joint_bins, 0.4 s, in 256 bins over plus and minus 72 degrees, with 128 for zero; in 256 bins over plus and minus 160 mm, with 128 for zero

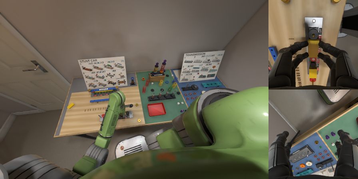R joints 85 -27 80 64 111 158 -21, 112 -566 178, 0 0 -100, 68 73 0, 126, tips 18 -74 147, 18 74 147, -18 74 147, -18 -74 147. L joints -35 -15 33 97 116 153 140, 357 4 80, 0 0 -100, -98 18 0, 25, tips 19 20 146, 18 -20 146, -18 -20 146, -18 21 146. Torso joints 782. Base. Camera 98 -22 796, 52 -16 -84, -29 -96 0

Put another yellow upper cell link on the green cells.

128 128 128 128 128 128 128 255 128 128 128 128 128 128 128 128 128 128 128 128 128 129 126 129 130 126 130 36 128 136 131 128 117 132 128 116 132 128 139 132 128 128 128 128
